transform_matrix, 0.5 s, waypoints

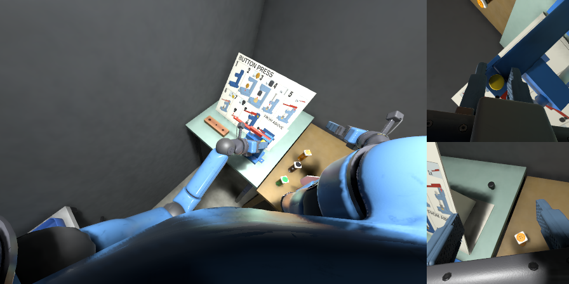R 344 -578 332, 75 -31 -58, -43 -90 -8, 94. L 397 -298 199, 18 -87 -46, 64 46 -62, 30. Base. Camera 97 -12 800, 50 -9 -86, -17 -99 0
right matrix: 0.500 -0.429 0.752 0.344 -0.313 -0.899 -0.305 -0.578 0.808 -0.083 -0.584 0.332; gripper: 0.094
left matrix: -0.746 0.640 0.183 0.397 0.181 0.459 -0.870 -0.298 -0.641 -0.616 -0.458 0.199; gripper: 0.030
base: 0.000 0.000 0.000

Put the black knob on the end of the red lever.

right matrix: 0.561 -0.441 0.700 0.412 -0.322 -0.896 -0.307 -0.597 0.763 -0.053 -0.645 0.328; gripper: 0.050
left matrix: -0.895 0.399 0.201 0.407 0.066 0.563 -0.824 -0.254 -0.442 -0.724 -0.530 0.203
